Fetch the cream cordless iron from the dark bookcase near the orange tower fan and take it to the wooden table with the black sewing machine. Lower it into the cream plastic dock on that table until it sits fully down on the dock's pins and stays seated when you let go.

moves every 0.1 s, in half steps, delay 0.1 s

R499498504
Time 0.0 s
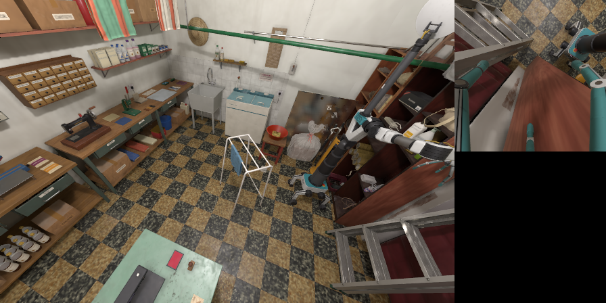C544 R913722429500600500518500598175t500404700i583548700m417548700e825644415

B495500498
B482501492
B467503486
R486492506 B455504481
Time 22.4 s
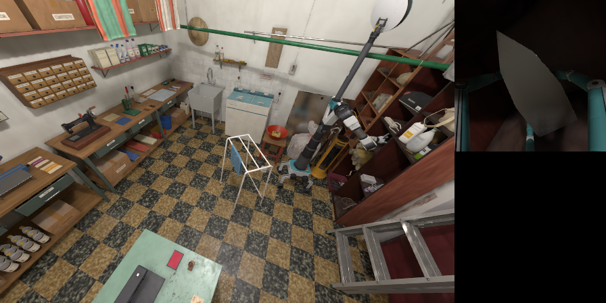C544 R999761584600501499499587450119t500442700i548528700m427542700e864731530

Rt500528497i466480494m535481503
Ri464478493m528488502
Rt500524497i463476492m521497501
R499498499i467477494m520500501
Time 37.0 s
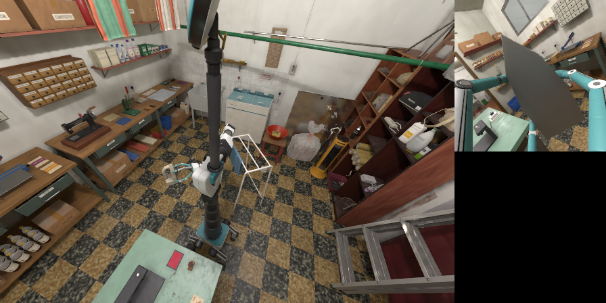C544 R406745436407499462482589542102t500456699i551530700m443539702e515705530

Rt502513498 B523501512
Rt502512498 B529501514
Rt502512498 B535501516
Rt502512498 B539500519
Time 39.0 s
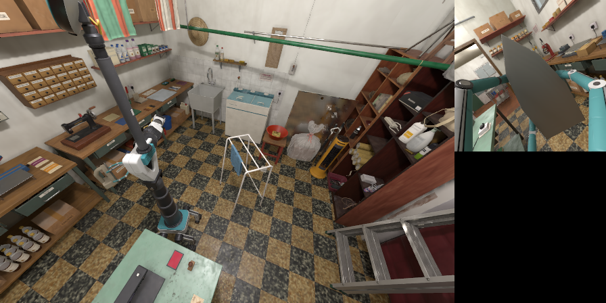C544 R281745430430500429467589531102t500456699i551531700m443539702e344705558

Rt502513498 B570502535
Rt502513498 B568502534
Rt502513498 B566503532
Rt502512499i464469494 B563503531
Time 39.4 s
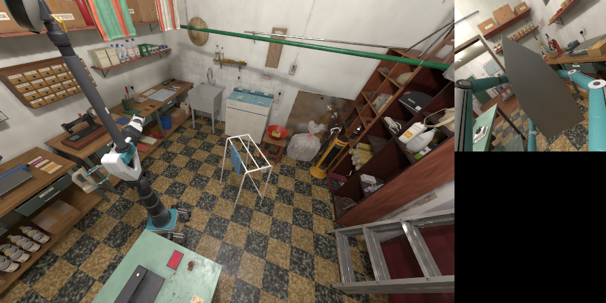C544 R250745420438500422464589528102t500456699i551531700m443539702e299705555

Rt502512499 B560502530
Rt502512498 B557501528
Rt502513498 B553501526
Rt502513498 B548502524
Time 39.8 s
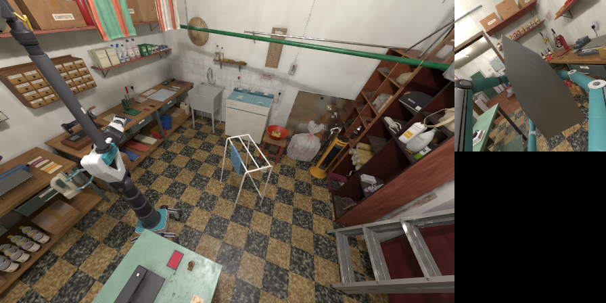C544 R224745408445500416462589524102t500456699i551531700m443539702e260705547

Rt502512499i465468494 B543501522
Rt502512499 B539501519
Rt502512499 B534501517
Rt502513498i464468493 B529501514
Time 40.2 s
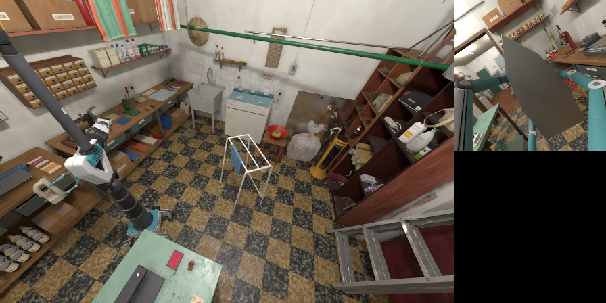C544 R205745399451500413460589522102t500456699i551531700m443539702e232705540

Rt502513498 B523500511
Rt502513498i465469494 B517500509
Rt502512498 B512500506
Rt502512498 B506500503
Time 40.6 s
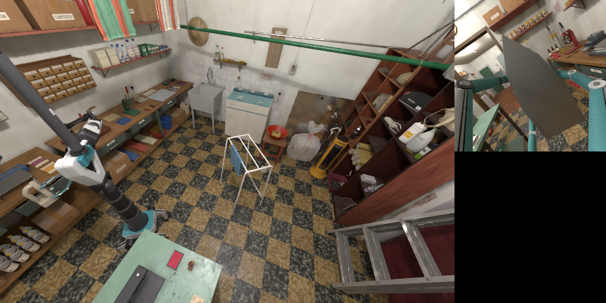C544 R195745393454500411460589520102t500456699i551531700m443539702e217705535

Rt502512498 B504500499
Rt502512499 B508499494
Rt502512498i464468493 B518497486
Rt502512498 B528495478
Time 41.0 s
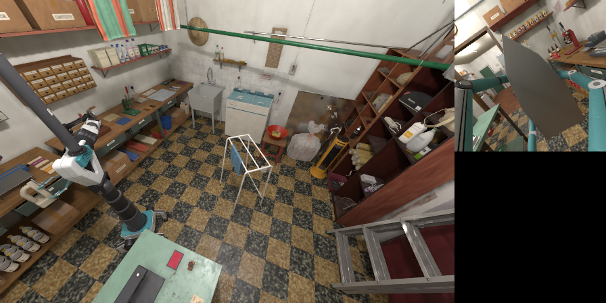C544 R193745392454499411459589520102t500456699i551531700m443539702e215705534

Rt502512498 B537493471
Rt502512499 B545492465
Rt502512499 B552490459
Rt502512499 B558489455
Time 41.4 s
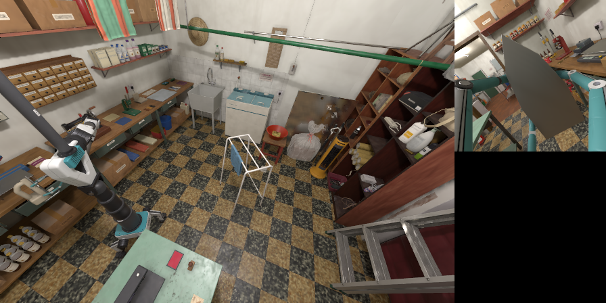C544 R176745399447500415461589524102t500456698i551531700m442539702e210704538

Rt502513498 B562488452
Rt502513498 B565488449
Rt502513498 B567487448
Rt502512499i465468494 B568487447
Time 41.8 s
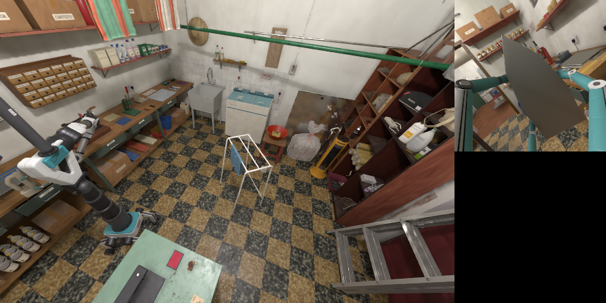C544 R149745413435500424465589529102t500456699i551531700m443539702e203704546

Rt502512499 B566487448
Rt502512498 B563487450
Rt502513498i464468493 B560488454
Rt502513498 B555490458
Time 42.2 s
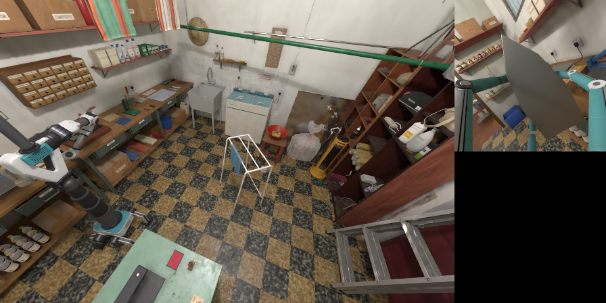C544 R122745433424500435470589534102t500456699i551531700m443539702e196704556

Rt502512499i465468494 B548492462
Rt502512499i465469494 B540493468
Rt502512499 B532494475
Rt502512498i464468493 B523496482
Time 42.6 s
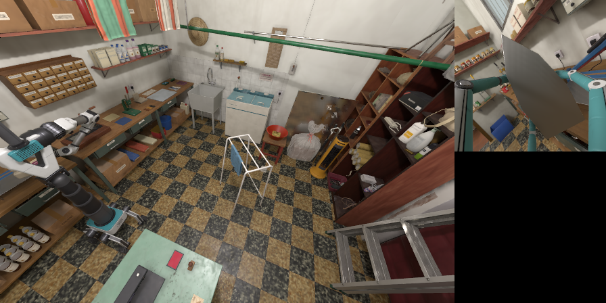C544 R104745450417500444474589537102t500456699i551531700m443539702e192704564

Rt502512498 B514498489
Rt502512498
Rt502512499i465469494
Rt502512499
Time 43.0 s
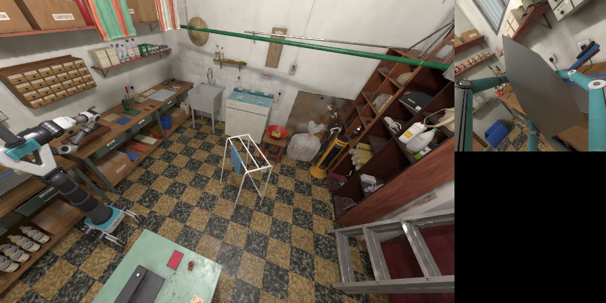C544 R099745456415500447476589538102t500456699i551531700m443539702e191705566

Rt502512498i464468493
Rt502513498
Rt502513498
Rt502512499i465468494
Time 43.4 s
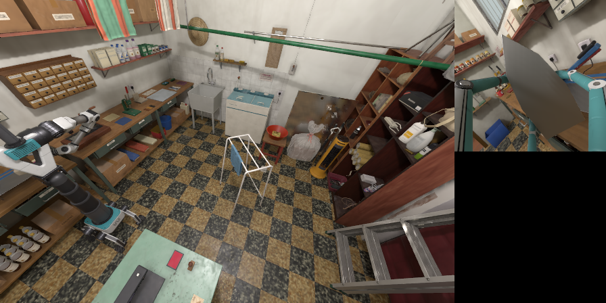C544 R099745456415500447476589538102t500456699i551531700m443539702e191705566

Rt502512499
Rt502512498
Rt502513498i464468493
Rt502513498
Rt502512498
Rt502512499i465469494
Rt502512499
Rt502512498i464468493 B500499500
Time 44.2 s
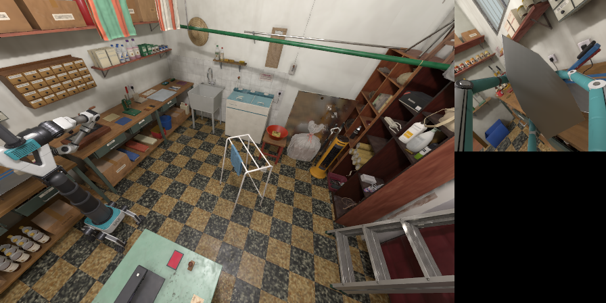C544 R099745456415500447476589538102t500456699i551531700m443539702e191705566

Rt502512498 B500497500
Rt502512498 B500494500
Rt502512499i465468494 B499490500
Rt502512499 B499487500
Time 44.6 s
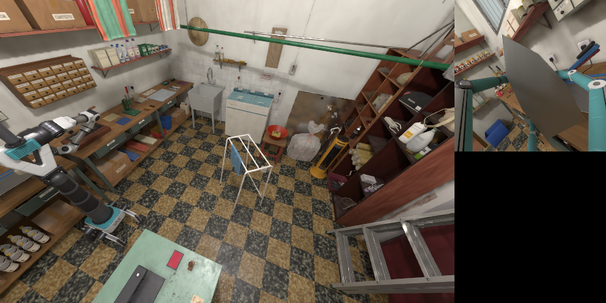C544 R099745457415500447476589538102t500456699i551531700m443539702e191705567

Rt502512498 B499484500
Rt502513498i464468493 B499481500
Rt502513498 B499479500
Rt502512499i465469494 B499476500
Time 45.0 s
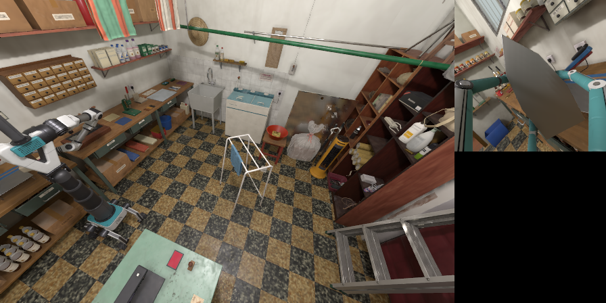C544 R102745464415500447476589538102t500456699i551531700m443539702e194704574

Rt502512499 B499473500
Rt502512498 B498470500
Rt502513498i464468493 B498468500
Rt502512498 B498465500
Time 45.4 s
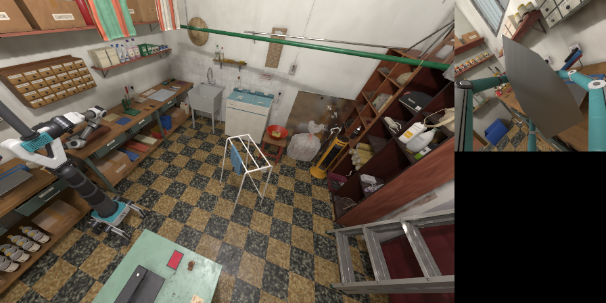C544 R106745476415500447476589538102t500456699i551531700m443539702e198704585

Rt502512499i465468494m515498501 B498462500
Rt502512499 B498460500
Rt502512499 B498458499
Rt502513498 B497455499
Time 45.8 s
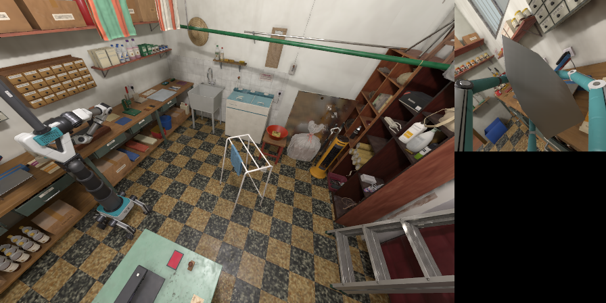C544 R111745492415500447476589538102t500456699i551531700m443539702e203704600

Rt502513498 B497452500
Rt502512498 B498450500
Rt502512498 B498448500
Rt502512498 B497446500
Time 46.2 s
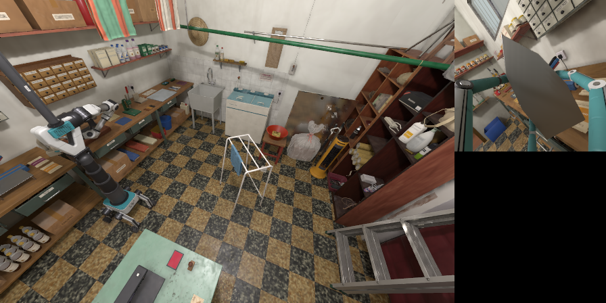C544 R118745512415500448476589538102t500456699i551531700m443539702e210704619

Rt502512499 B497445500
Rt502512499 B497443500
Rt502512499 B497441500
Rt502513498 B496439500
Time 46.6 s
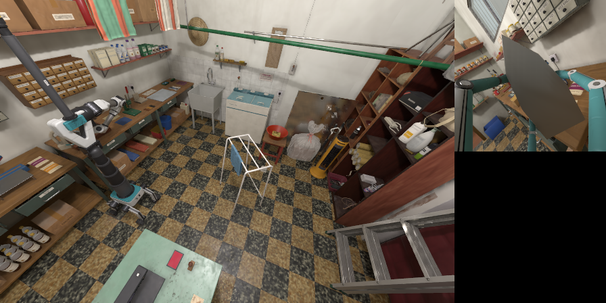C544 R126745535415500447476589538102t500456699i551531700m443539702e218704642

Rt502513498 B496438500
Rt502512498 B497437500
Rt502512499i465469494 B497435499
Rt502512499 B496434499
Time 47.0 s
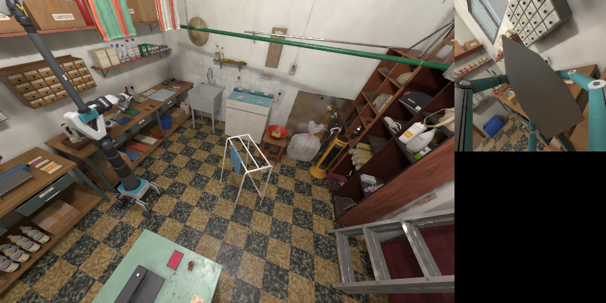C544 R136745561415500448476589538102t500456699i551531700m443539702e227704668

Rt502512498 B496433500
Rt502512498 B497432500
Rt502512498 B497432500
Rt502512498 B496431500
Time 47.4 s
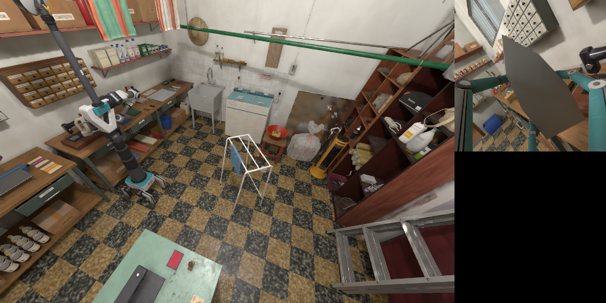C544 R145745589415500448476589538102t500456699i551531700m443539702e237704695

Rt502512499 B496431500
Rt502512499 B496430500
Rt502512499 B496430499
Rt502512498 B496430499
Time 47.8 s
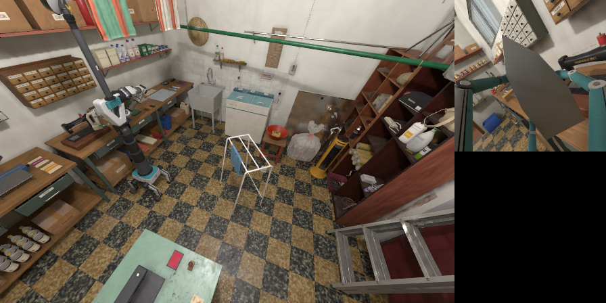C544 R156745617415500448476589538102t500456699i551531700m443539702e247704724

Rt502512498 B496430500
Rt502512498 B497430500
Rt502512499 B497430500
Rt502512499 B496431500
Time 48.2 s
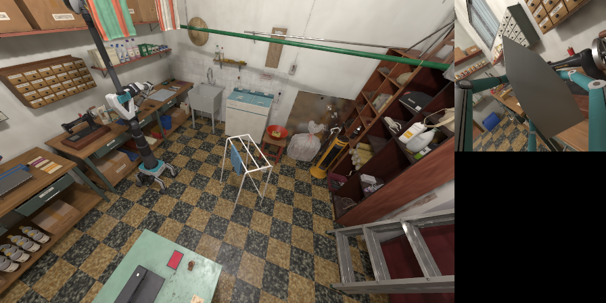C544 R166745646415500448476589538102t500456699i551531700m443539702e257704753

Rt502512499 B496431500
Rt502512498 B496432500
Rt502512498 B496433500
Rt502512498 B496434499
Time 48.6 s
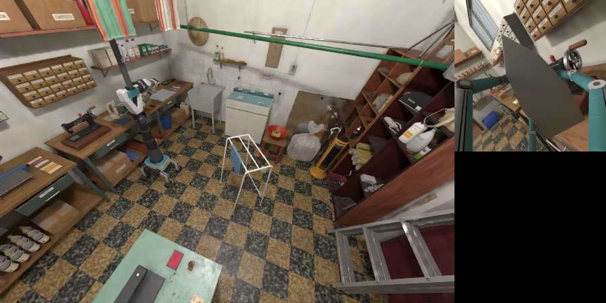C544 R176745675415500448476589538102t500456699i551531700m443539702e267704781

Rt502512499 B497435499
Rt502512499 B497436500
Rt502512498 B497438500
Rt502512498 B497439500
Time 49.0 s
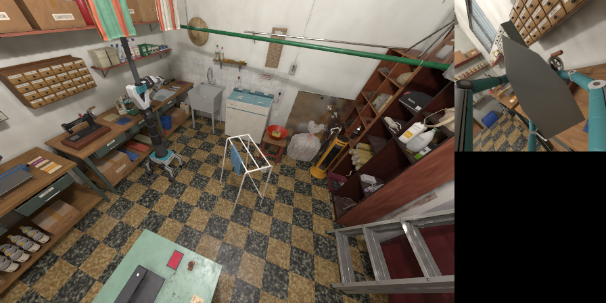C544 R185745702415500448476589538102t500456699i551531700m443539702e277705808

Rt502512498 B497441500
Rt502512499 B497442500
Rt502512499 B497444500
Rt502512499 B497446500
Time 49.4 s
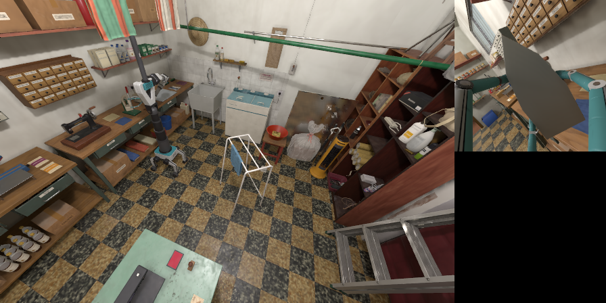C544 R194745726415500448476589538102t500456699i551531700m443539702e285705833

Rt502512498 B497448500
Rt502512498 B497450499
Rt502512498 B497452499
Rt502512499 B498454500
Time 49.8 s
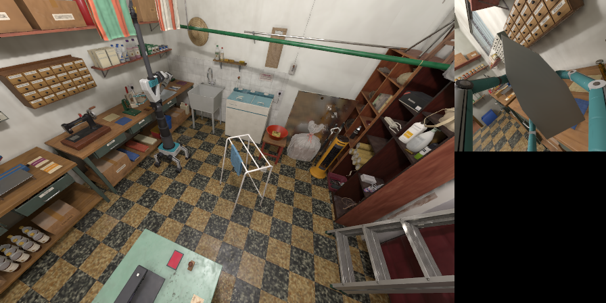C544 R202745747415500448476589538102t500456699i551531700m443539702e293705854

Rt502512499 B498456500
Rt502512499 B498459500
Rt502512498 B498462500
Rt502512498 B498464500
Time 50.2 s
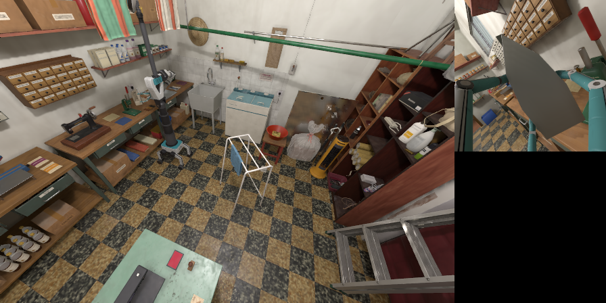C544 R208745765415500448476589538102t500456699i551531700m443539702e300705872

Rt502512498 B498467500
Rt502512499 B498470500
Rt502512499 B498472500
Rt502512499 B499475500
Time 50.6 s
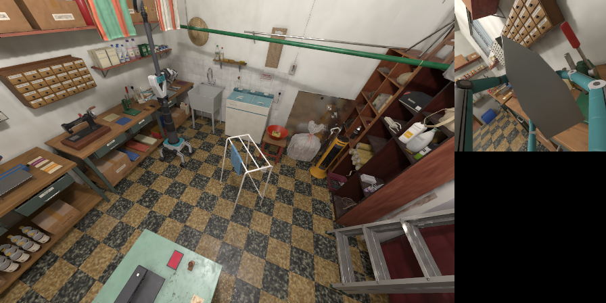C544 R213745778415500448476589538102t500456699i551531700m443539702e305705886

Rt502512498 B499478500
Rt502512498 B499481500
Rt502512498 B499484500
Rt502512498 B499487500
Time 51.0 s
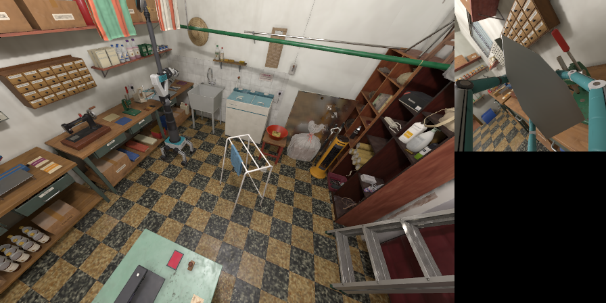C544 R216745787415500448476589538102t500456699i551531700m443539702e308705896

Rt502512499 B499490500
Rt502512499 B500492500
Rt502512499
Rt502512498
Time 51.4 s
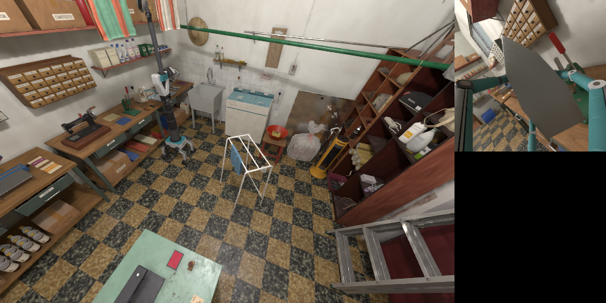C544 R217745791415500448476589538102t500456699i551531700m443539702e310705900

Rt502512498
Rt502512498
Rt502512499
Rt502512499
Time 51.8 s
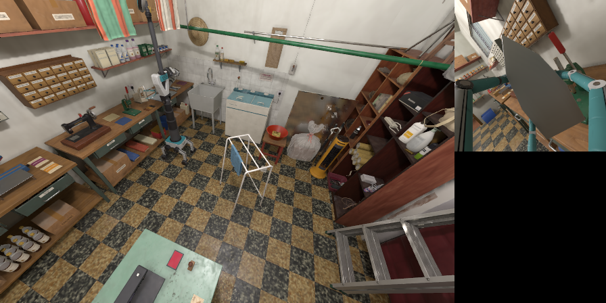C544 R217745790415500448476589539102t500456699i551531700m443539702e310705900

Rt502512498
Rt502512498
Rt502512498
Rt502512499
Rt502512499
Rt502512499
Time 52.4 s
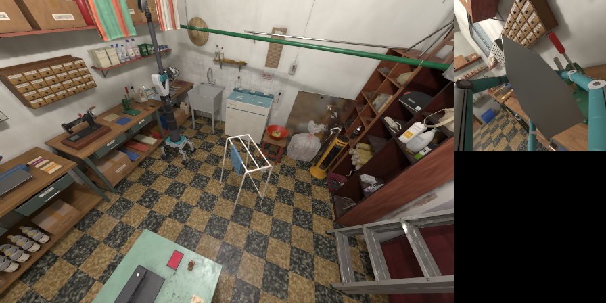C544 R217745791415500448476589538102t500456699i551531700m443539702e310705900

Rt502512498
Rt502512498
Rt502512498
Rt502512499 B504498506
Rt502512499 B512495518
Rt502512498 B518493527
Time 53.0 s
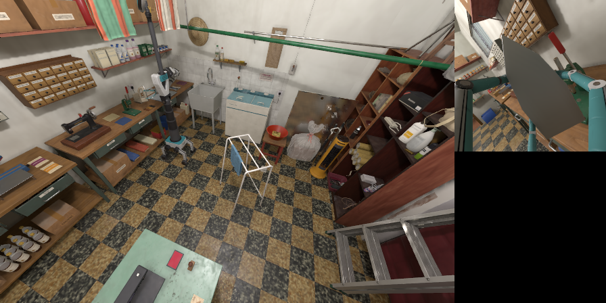C544 R217745790415499447476589538102t500456699i551531700m443539702e309705901

Rt502512498i464468493 B516494523
Rt502512498
Rt502512498i466469494
Rt502512498
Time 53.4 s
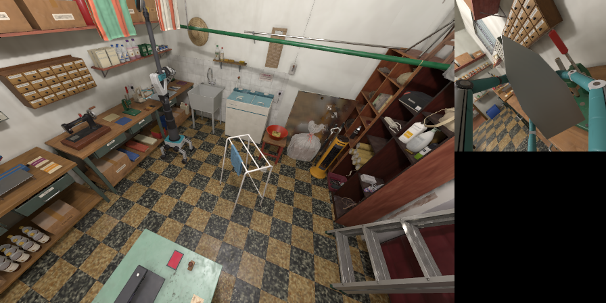C544 R209746790418500443474589537102t500456699i551531700m443539702e295705905

Rt502512499i465469494
Rt502512499i464469494
Rt502512499
Rt502512499i465469494
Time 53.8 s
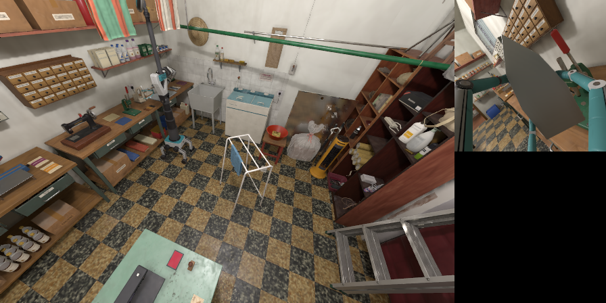C544 R210745789418500443474589537102t500456699i551531700m443539702e295705904

Rt502512498
Rt502512498
Rt502512498
Rt502512499
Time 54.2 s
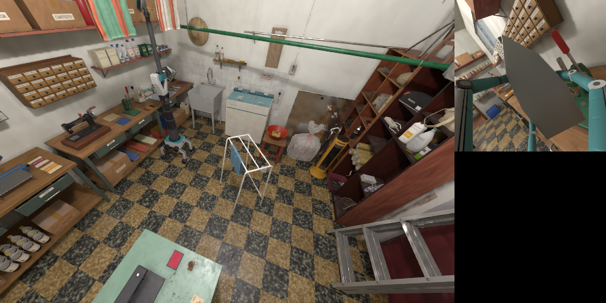C544 R210745789418500443474589537102t500456699i551531700m443539702e296705905

Rt502512499
Rt502512499
Rt502512498
R500500503500504503500t502512498
R497506514501510501500t502512498
R493518533500520500500t502512499
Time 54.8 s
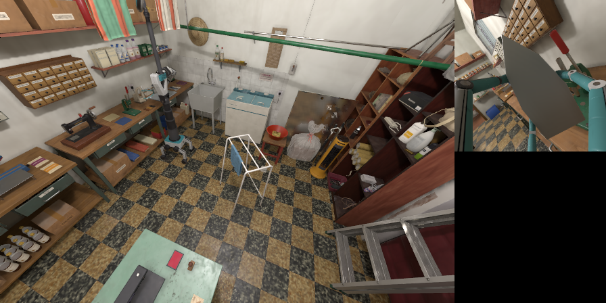C544 R210746790418499443474589537102t500456699i551531700m443539702e296705905

R487528552500530500500t502512499
R481540572500540500500t502512499
R477548588501548501500t502512498
R474556599501554501500t502512498
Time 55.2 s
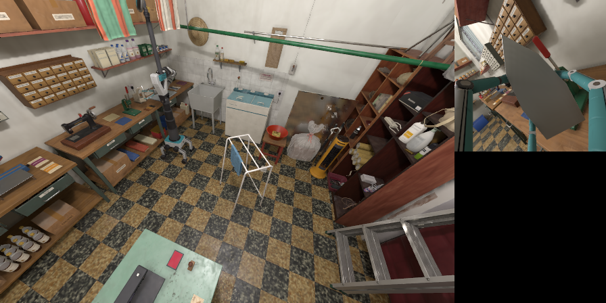C544 R207751800409500458481589541102t500456699i551531700m443539702e297707904

R472558602501558501500t502512498
R470560606501560501500t502512498e486550480
R469560605501560499500t502512498
R469560605501560499500t502512499
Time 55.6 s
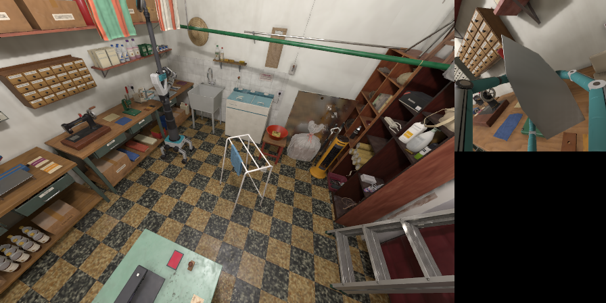C544 R201761819401500487495589545102t500456699i551531700m443539702e297715901

R467560603501560499500t502512499
R467558603503558500500t502512499
R464558603503558500500t502512498
R466558599503556500500t502512498
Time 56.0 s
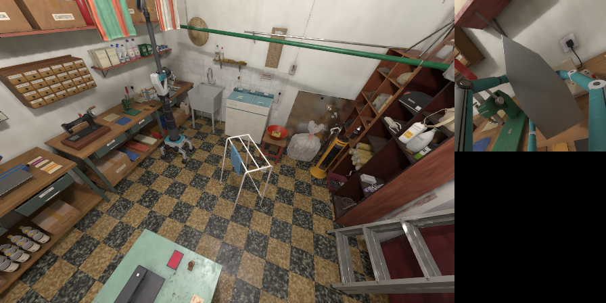C544 R195771838402501519510589544102t500456699i551531700m443539702e293724896

R467558592500552500500t502512498e472550463
R474558576500544500500t502512498
R480556559500534500500t502512499
R486552537503522500500t502512499
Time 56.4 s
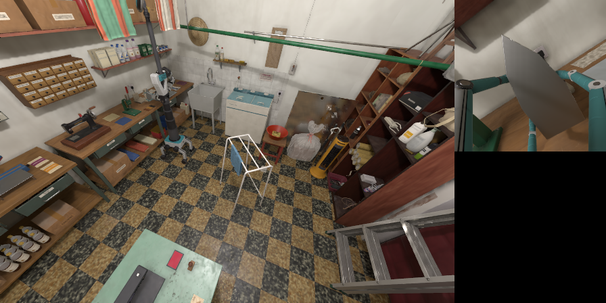C544 R190782854411502545522589540102t500456699i551531700m443540702e289733890

R494550520t502512499
R499544507t502512498
R501538501t502512498
R501530499500502500500t502512498
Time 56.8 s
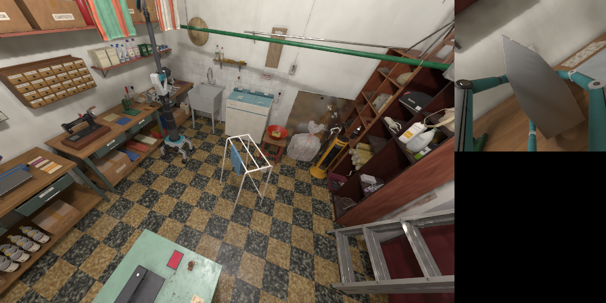C544 R189790859414502551525589539102t500456699i551531700m443540702e287738886

R500524497t502512499
R501516496t502512499
R501512496501500499500t501510499i469476496m512498501
Rt501505499i487489499m505499500
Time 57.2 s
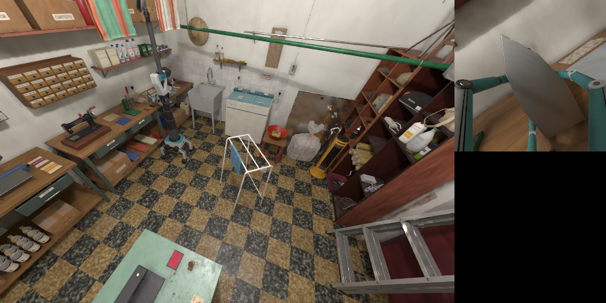C544 R189795859415502552525589538102t500455699i551530700m443539702e287741884

Rt500501500i500501500m499501500
Rt500501500i501501500m499502500
R501502499t500499500i500501500m498503500
Rt500499500i500501500m498503500
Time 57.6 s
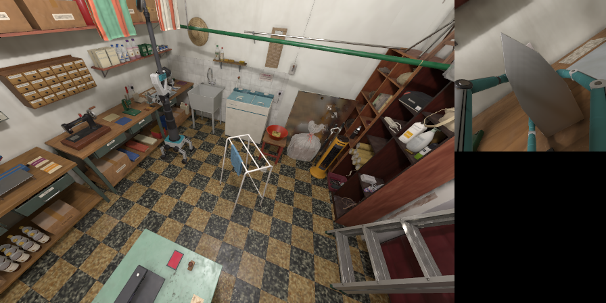C544 R189795859415502552525589539106t500454699i554532700m442539702e287741883

Rt500496500i502502500m495503500
Rt500483500i509505500m487505499
Rt500472500i513507500m481506498
Rt500474500i515508500m483505498
